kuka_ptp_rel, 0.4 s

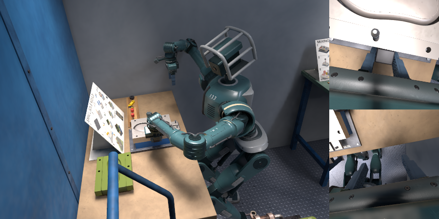R joints 140 63 -101 122 -53 106 -124, 302 -255 1047, 0 0 -100, 11 -99 0, 78. L joints 105 44 -104 110 109 -61 -25, 435 85 875, 3 -40 -91, -100 -7 0, 35. Torso joints 266. Base. Camera 405 1221 1818, -2 -83 -55, -99 8 -8

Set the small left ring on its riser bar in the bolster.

R: PTP_REL {A1 -0.01, A2 0.08, A3 -0.01, A4 0.02, A5 -0.03, A6 0.01, A7 -0.05}
L: PTP_REL {A1 -0.24, A2 0.08, A3 0.22, A4 -0.05, A5 0.23, A6 0.36, A7 -0.21}
L: GRIP(0.0)
